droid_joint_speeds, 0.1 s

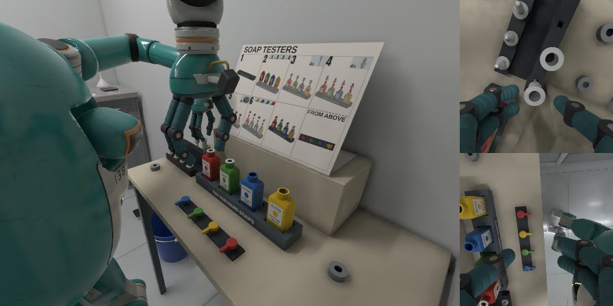R joints 121 67 -86 132 -63 79 69, 295 -122 275, -1 0 -100, -96 -29 1, 49, tips 0 -33 145, 12 32 147, -12 32 146. L joints 84 80 -77 117 -87 79 94, 405 277 141, 1 0 -100, 78 62 0, 39, tips 0 29 146, 12 -28 146, -12 -27 147. Torso joints 481. Base. Camera 210 -440 427, 34 83 -44, 92 -38 0

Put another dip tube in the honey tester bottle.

[0.00, 0.00, 0.00, 0.00, 0.00, 0.00, 0.00, 0.61, 0.000, 0.000, 0.000, 0.000, 0.000, 0.000, 0.000, 0.000, 0.000, -0.10, -0.05, -0.04, -0.01, -0.12, -0.09, 0.02, 0.69, 0.000, 0.000, 0.000, 0.000, 0.000, 0.000, 0.000, 0.000, 0.000, 0.000, 0.000, 0.000, 0.00]
